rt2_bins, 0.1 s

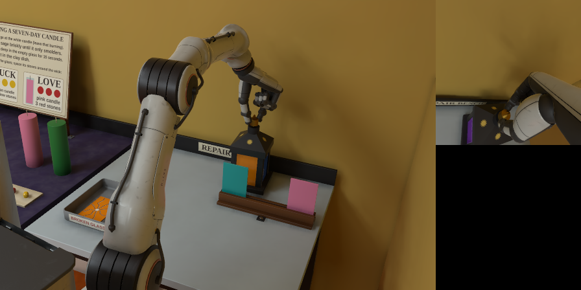R 788 102 1102, 0 2 -100, 91 -41 -1, 10, tips 23 45 176, 22 89 178, 9 64 89, -14 60 79, -31 59 72. Base. Camera -410 -451 1667, 77 44 -45, 51 -86 4

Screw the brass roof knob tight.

0 128 128 128 128 128 98 255 128 128 128 128 128 128 128 128 128 128 128 128 128 128 128 128 128 128
